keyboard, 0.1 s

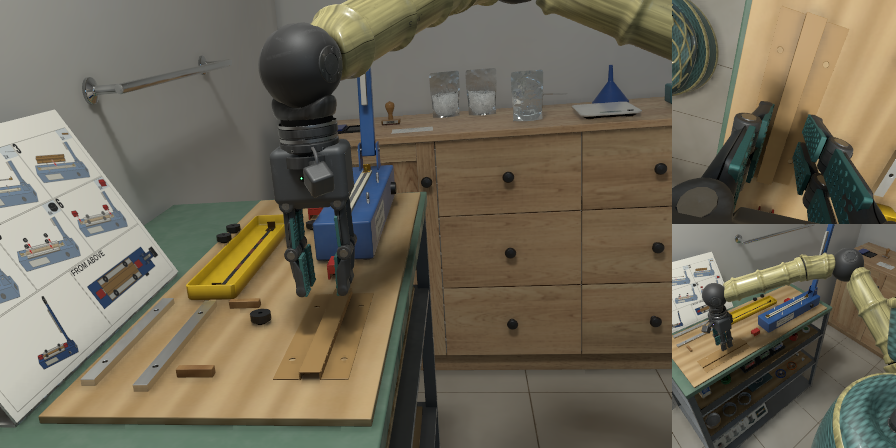R -39 273 754, 1 100 0, -99 1 16, 32. Base. Camera 353, -3 28 96, 100 10 0

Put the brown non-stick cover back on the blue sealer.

> f5 s1
